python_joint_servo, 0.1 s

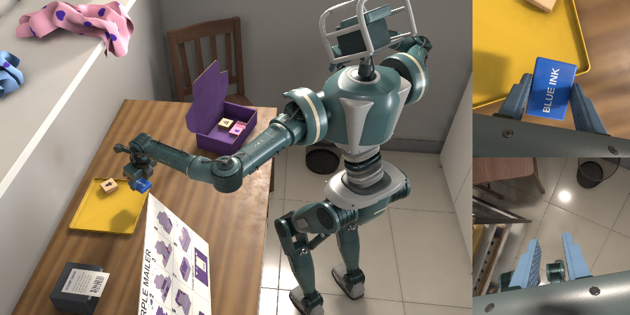R joints 73 57 -57 132 76 -103 68, 398 -216 1002, 34 0 -94, -1 -100 0, 28. L joints 101 110 -102 81 88 -72 -5, 271 712 908, 26 11 -96, 40 -92 0, 48. Torso joints 363. Base. Camera -844 921 2009, 65 -34 -68, -48 -87 -2
right.servo_j([1.273, 0.996, -0.999, 2.308, 1.323, -1.799, 1.190])
right.gripper.move(0.028)
left.servo_j([1.768, 1.924, -1.773, 1.413, 1.535, -1.257, -0.093])
left.gripper.move(0.048)
torso.move(0.363)
base.move(0.000, 0.000, 0.000)

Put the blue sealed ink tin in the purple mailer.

right.servo_j([1.271, 0.997, -1.000, 2.308, 1.321, -1.796, 1.190])
left.servo_j([1.785, 1.983, -1.748, 1.656, 1.549, -1.316, -0.210])
left.gripper.move(0.046)
